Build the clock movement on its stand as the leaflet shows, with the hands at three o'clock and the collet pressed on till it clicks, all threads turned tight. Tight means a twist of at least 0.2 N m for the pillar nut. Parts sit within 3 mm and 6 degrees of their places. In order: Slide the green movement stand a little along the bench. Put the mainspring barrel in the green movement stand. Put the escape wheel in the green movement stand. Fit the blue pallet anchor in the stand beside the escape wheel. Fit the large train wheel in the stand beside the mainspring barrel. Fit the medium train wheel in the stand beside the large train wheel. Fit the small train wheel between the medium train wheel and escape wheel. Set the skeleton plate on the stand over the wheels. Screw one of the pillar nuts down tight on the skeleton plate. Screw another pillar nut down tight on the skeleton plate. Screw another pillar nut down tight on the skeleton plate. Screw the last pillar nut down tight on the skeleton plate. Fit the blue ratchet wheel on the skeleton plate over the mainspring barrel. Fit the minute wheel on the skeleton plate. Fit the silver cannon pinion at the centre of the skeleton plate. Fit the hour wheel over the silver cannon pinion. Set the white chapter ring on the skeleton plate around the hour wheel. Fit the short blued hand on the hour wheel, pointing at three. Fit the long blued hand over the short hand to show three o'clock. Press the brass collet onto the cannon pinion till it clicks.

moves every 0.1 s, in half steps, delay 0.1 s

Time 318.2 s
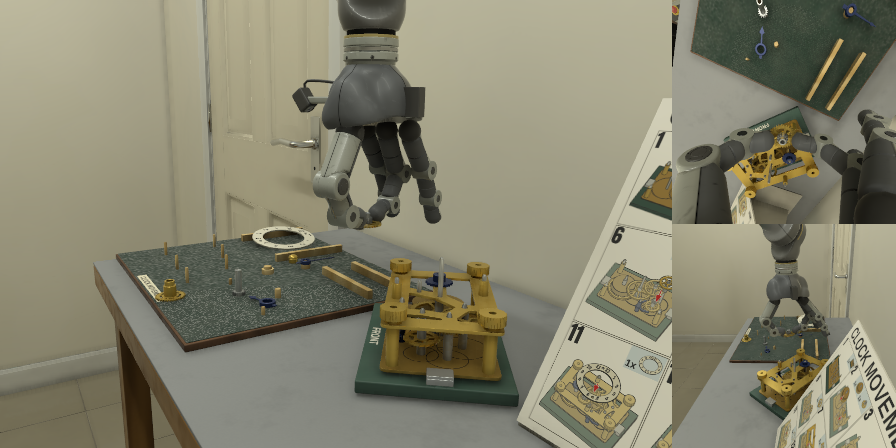C513 R509535404500600500558500581020t500476658i530603672m500520660r470603672e439399382

R534486456500464500500
R534488456500464500500
R534492456500466500500
R533498458500466500500
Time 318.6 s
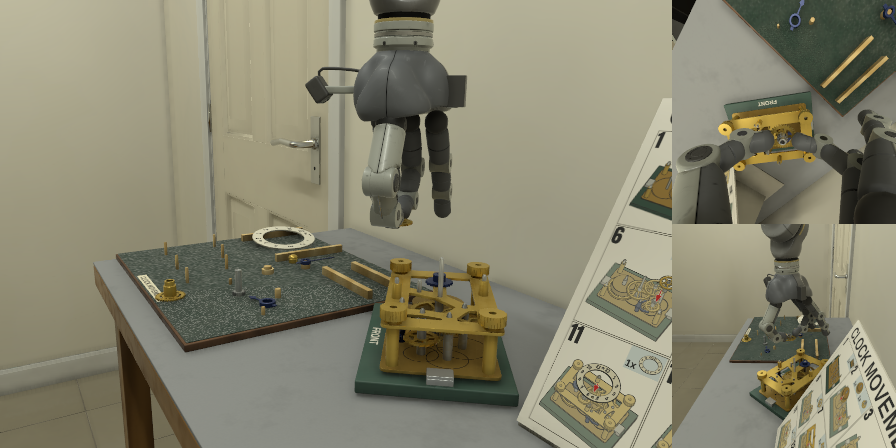C513 R517532393500600500530500595020t500476658i530603672m500520660r470603672e447396372

R525510468500474500500
R512522482500486500500
R504522493
hold
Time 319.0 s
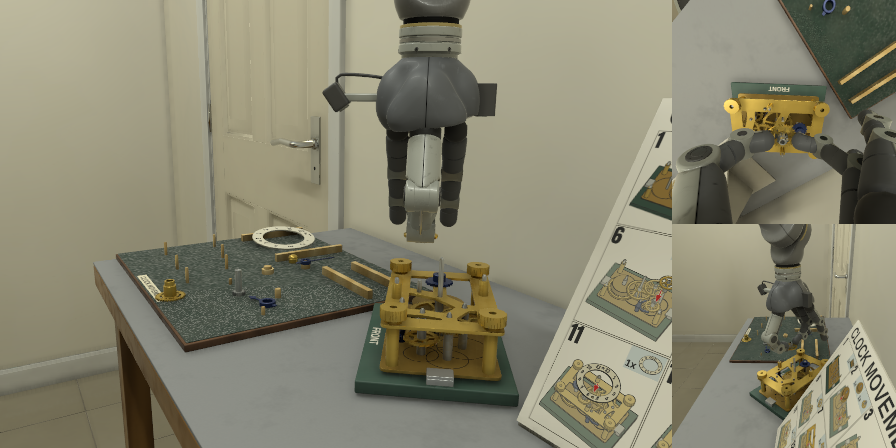C513 R521535388499600500517500598020t500476658i530603672m500520660r470603672e452397369

R500502500498500500500
hold
R500500500500500500500
hold
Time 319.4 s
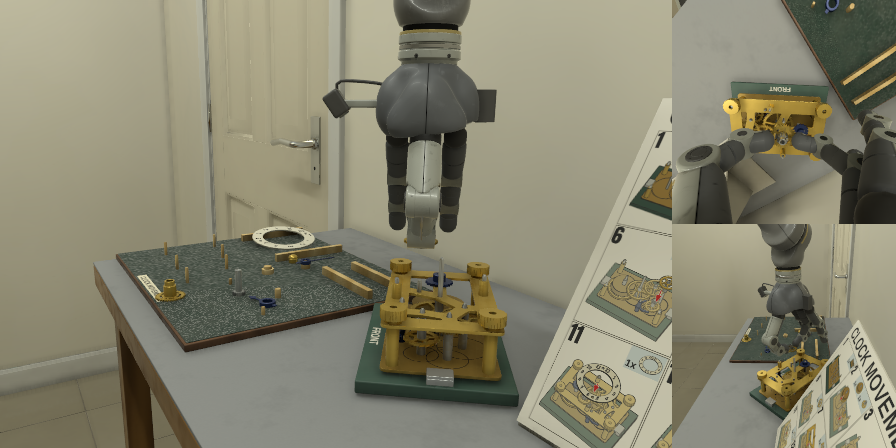C513 R521536388500600499517501598020t500476658i530603672m500520660r470603672e452398370

hold
hold
R500508502
R502516500
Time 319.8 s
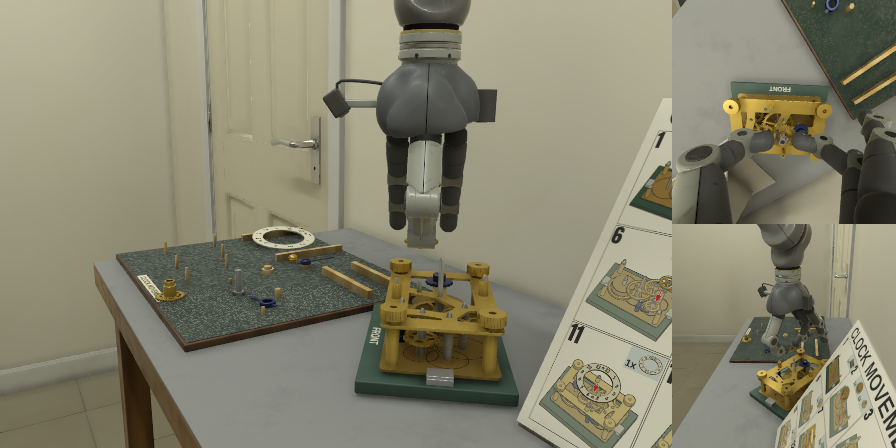C513 R521536388500600500517500598020t500476658i530603672m500520660r470603672e452398370

R502526500
R502532500e512520511
R500534500e512520513
R500530500502498500500e512518509
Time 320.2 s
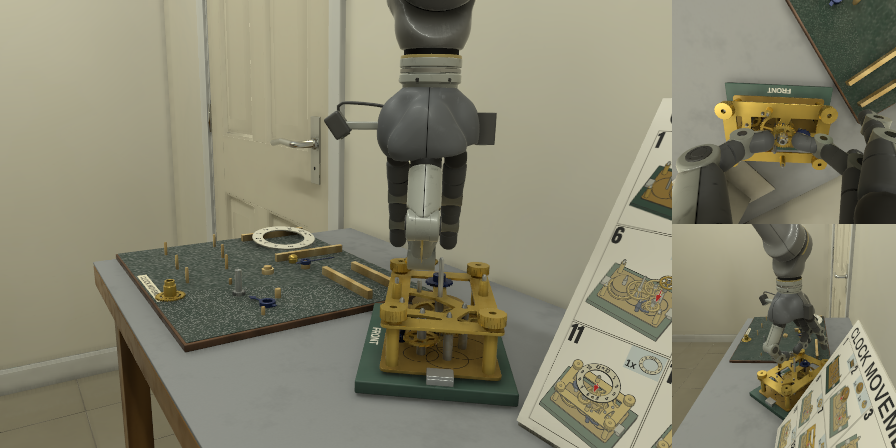C513 R521542388499600499517501598020t500476658i530603672m500520660r470603672e454401372

R500524500e511512504
R500518500500500500500e508508502
R500514500
R500516500
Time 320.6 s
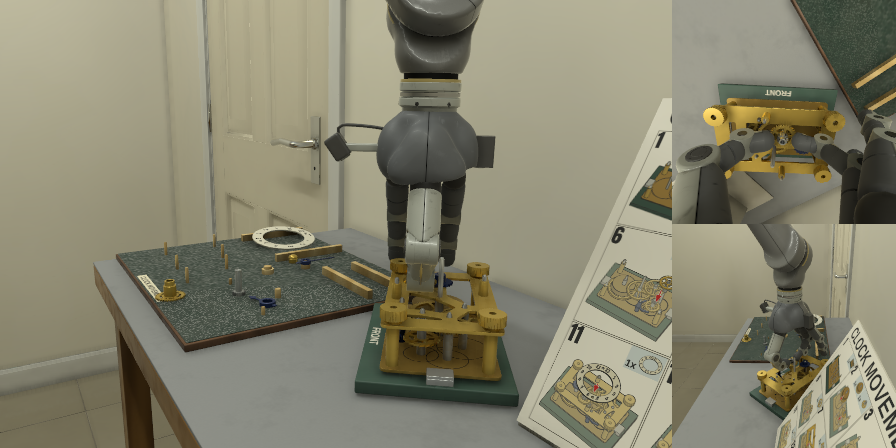C513 R521547388499600500517500599020t500476658i530603672m500520660r470603672e457405373

R500512500
hold
hold
hold
hold
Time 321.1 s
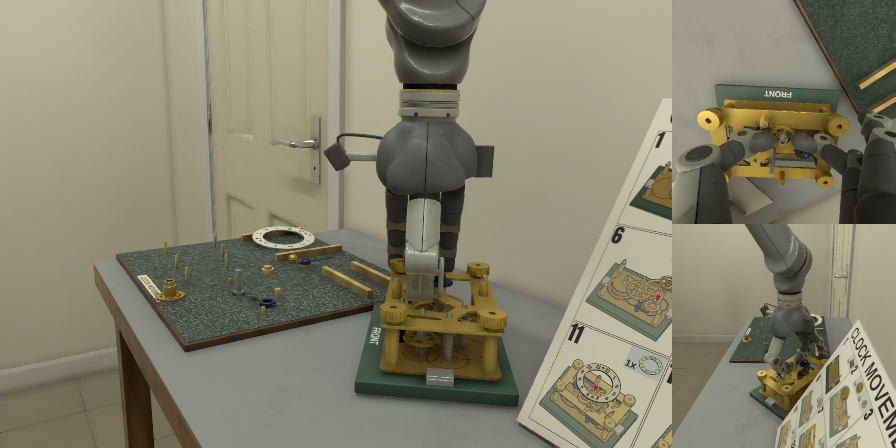C513 R521549388499600500517500599020t500476658i530603672m500520660r470603672e458406373

hold
Rt500501500m500497499
Rt500500499m500499500
Rt500498500m500502500
Rt500497500m500503500
Rt500497500m500504500
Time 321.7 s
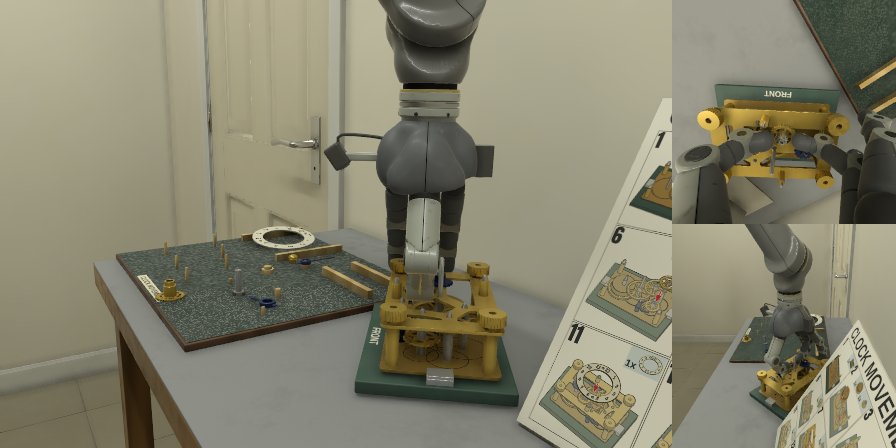C513 R521549388499600500517500599022t500475658i530603672m500520660r470603672e458406373

Rt500498500i500507496r500507496
Ri500514491m500502500r500514491
Ri500516489r500516489
R500492500i500513490m500501500r500513490
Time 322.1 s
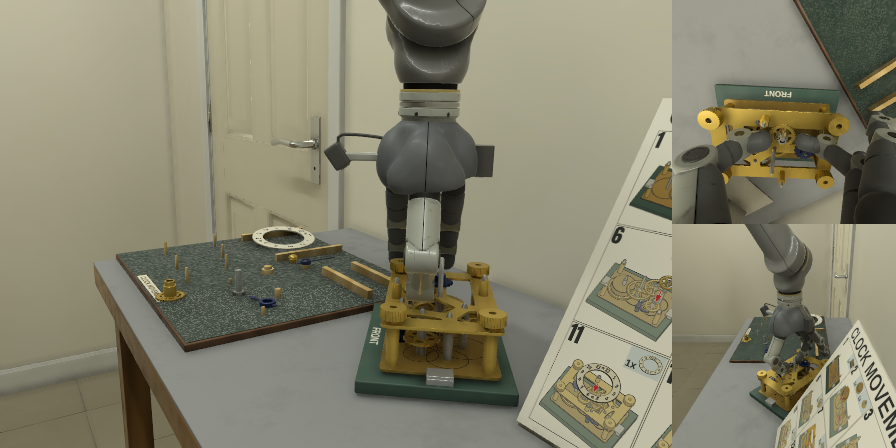C513 R521549388499600500517500599027t500473658i530613667m500524660r470613666e458406373

R500480500i500508493r500508493
R493460505i500505496r500505496
R482436510502502500500i500503497
R463434523502504498500t500501500r500501499
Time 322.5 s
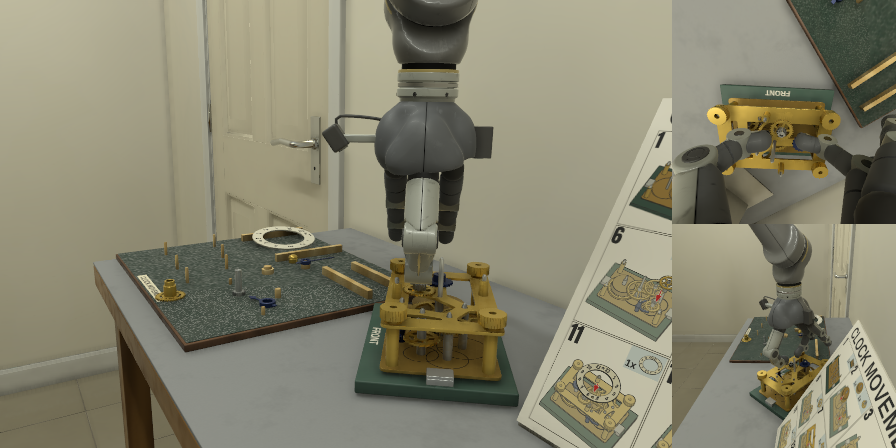C513 R519540390499600501517499598028t500473658i530625657m500524660r470624657e453400371

R439452537502504498500
R425480548500506500500r500501499
R419502555500508500500i500503497r500504496e448486524
R415516556502508500500i500503497e451494529
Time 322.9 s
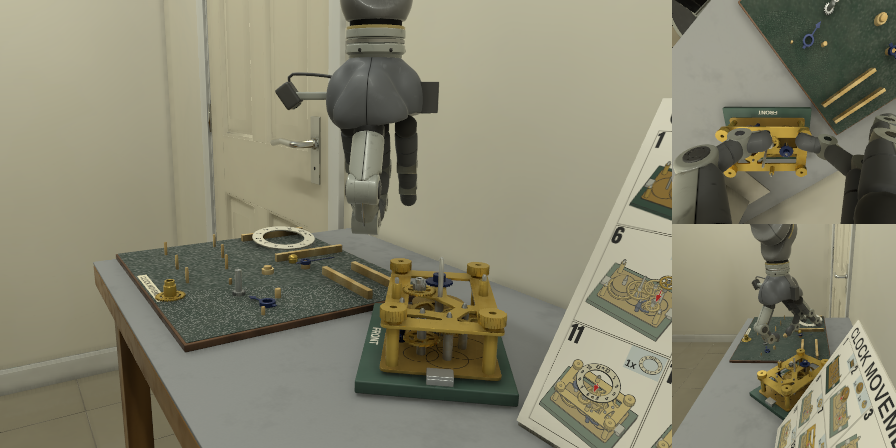C513 R507534398500600502521498598027t500473658i530619662m500524660r470622660e444394371

R413522556502506500500i500503497
R413522556502506500500i500503497
R413522558502508500500i500503497r500502498
R415520556502508498500
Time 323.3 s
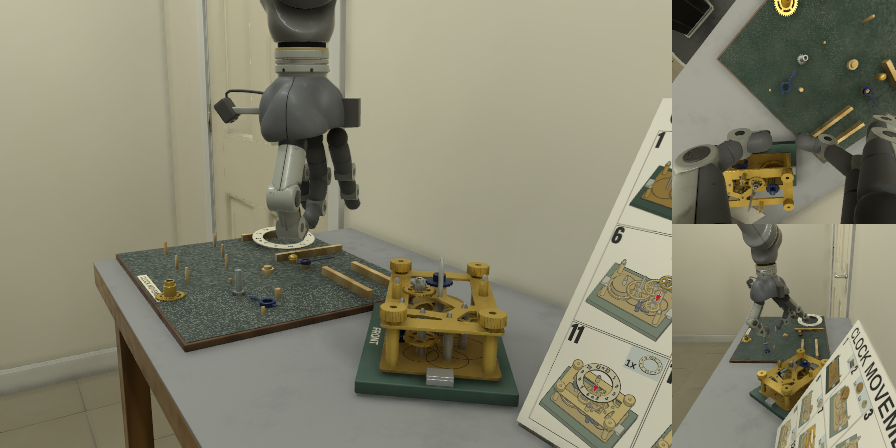C513 R487539410501600503527497596027t500473658i530616664m500524660r470622659e434393377

R422518551502506498500i500505496r500504496
R432520541502504500500i500506495
R448526532504504501500
R465530521i500505496
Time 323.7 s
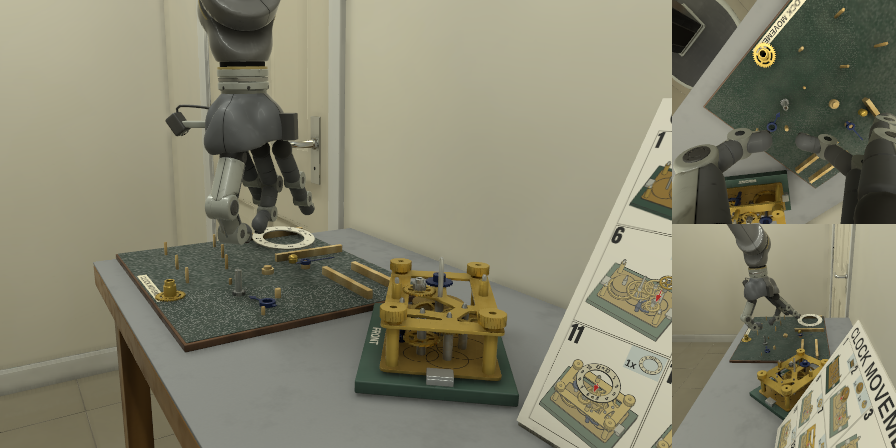C513 R471544421502600505531495595027t500473658i530618663m500524660r470621660e424394382

R481530512502502500500i500505496
R493524507i500505496
Ri500503497
hold
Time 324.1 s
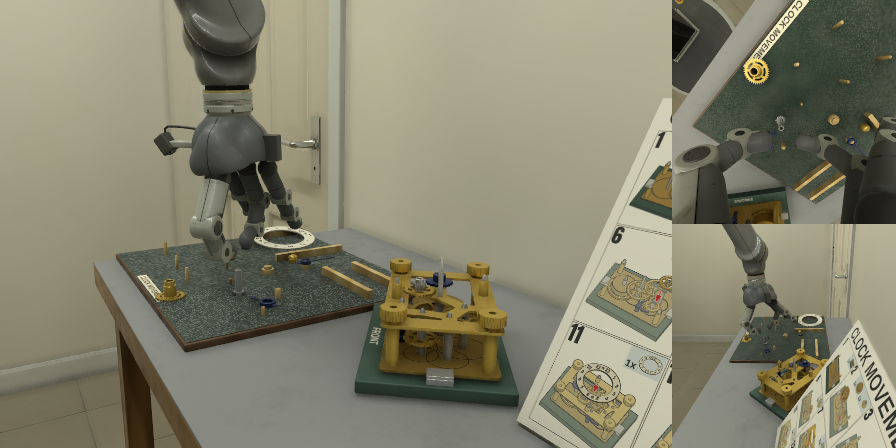C513 R468549423502600506533494594027t500473658i530623659m500524660r470621660e424397386

Ri500502498
hold
hold
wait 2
R500510498m500499500r500503497e496508509
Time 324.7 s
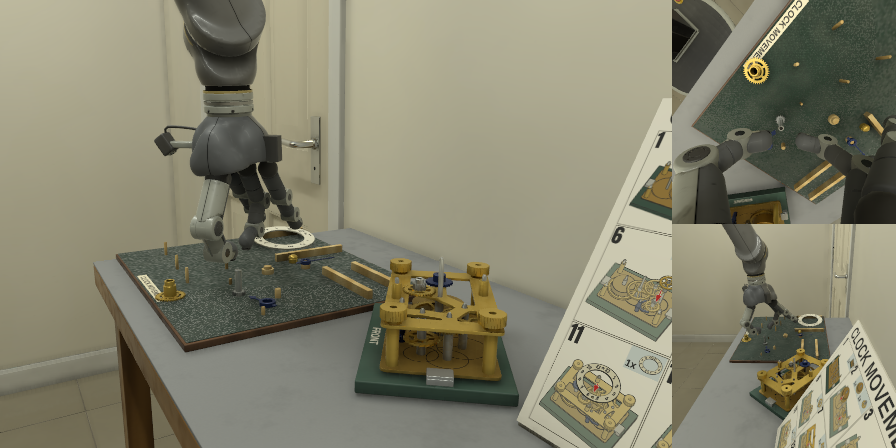C513 R468549423502600506533494594027t500473658i530625657m500524660r470621660e425397386

R500522498t500502499i500497503m500496498r500501499e501516515
R500532500t500501500i500500501m500499500r500503497e511520517
R500538498t500502500i500497502m500497499r500502498e517522516
R500532498t500502501i500501499m500498501r500505496e516520513
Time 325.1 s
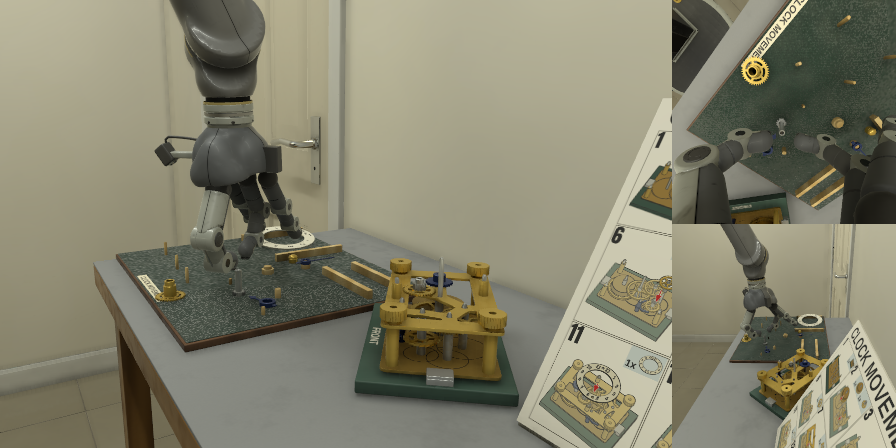C513 R468554423502600506533494594024t500474657i530624658m500522659r470620661e425400389

R500520498t500501500m500499500r500504496e511512508
R500508500t500503499i500501499m500496499r500501499e506504501
Rt500501500i500503497m500499500r500504497e502502500
R500500500t500502499i500501499m500497499r500503498
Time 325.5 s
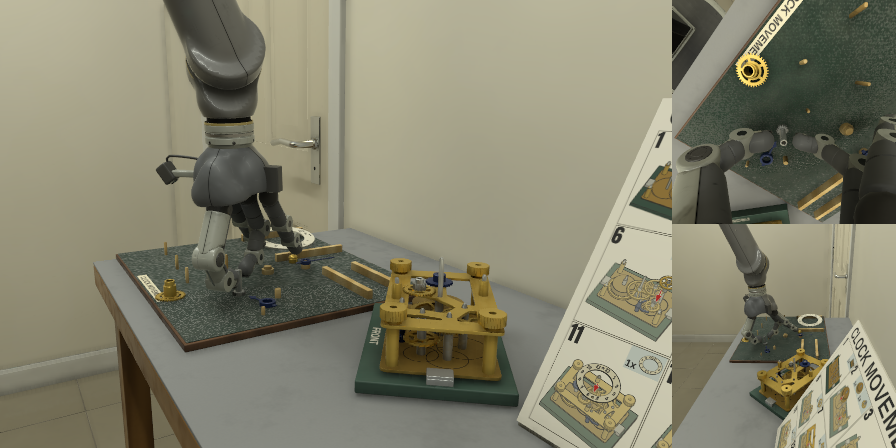C513 R468559423502600506533494594021t500476657i530621660m500520659r470620661e428403391

Rt500501501i500505496m500501501r500505496
R500500500498500500500
Rm500502501
hold
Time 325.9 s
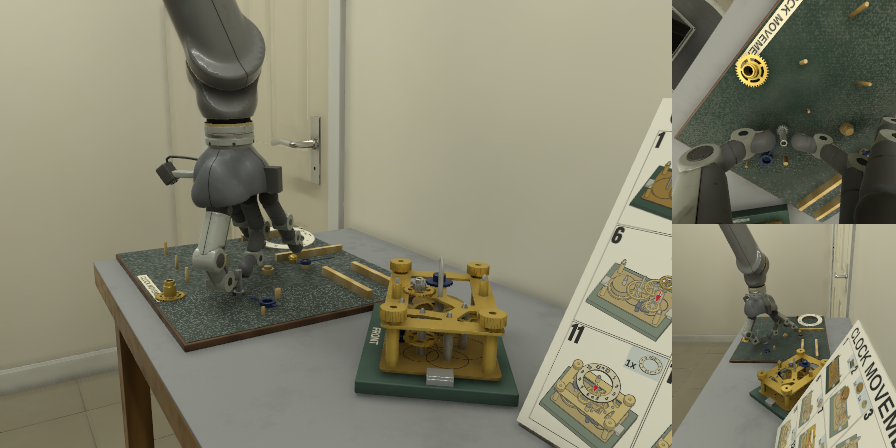C513 R468559423502600505533494594018t500477658i530623659m500519660r470624658e427403391

hold
hold
hold
Rt500505500m500495500
hold
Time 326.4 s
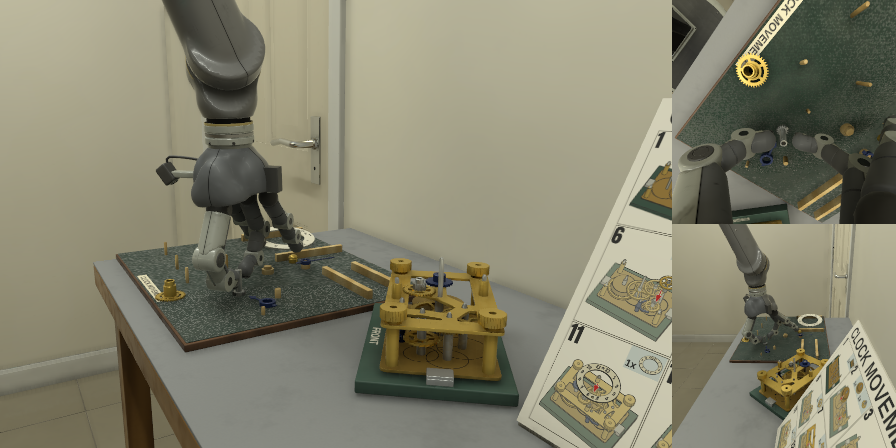C513 R468559423502600505533495594019t500478658i530625657m500520660r470624657e427403391

Rt500505500m500495500
Rt500504500m500495500
Rt500503500m500495500
Rt500504499m500495500
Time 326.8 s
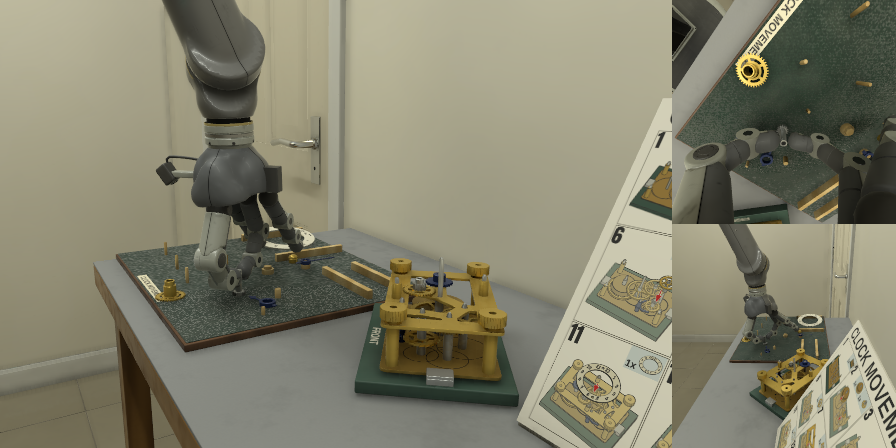C513 R468559423502600505533495594008t500483658i530625657m500515660r470624657e427403391

Rt500500499m500499499
Rt500501498i500498502m500497498r500498502
Rt500502498i500493506m500495497r500493506
hold
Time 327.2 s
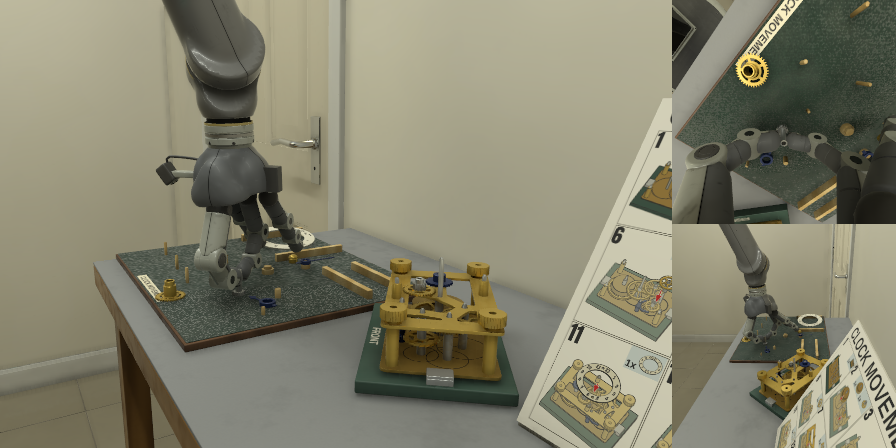C513 R468559423502600505533495594006t500484658i530625657m500513660r470624657e427403391

R500494500t500503499i500492506m500495498r500492506
R500484500i500492506r500492506
R500468500i500492506m500495498r500492506
R500452500t500504499i500492505r500492505
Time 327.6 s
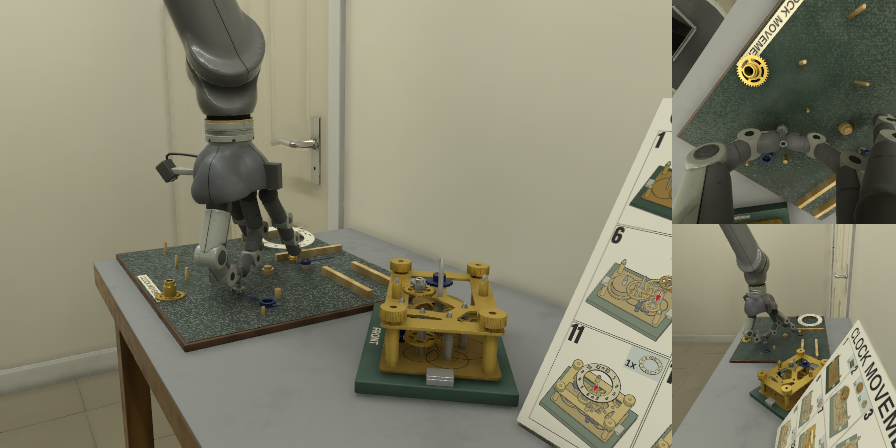C513 R468557423502600505533495594004t500484658i530615665m500511660r470615665e426402390

R498448500i500492505r500492505
R500458498i500492505r500493504
R500474500i500492505r500492504
R500488500500500500500
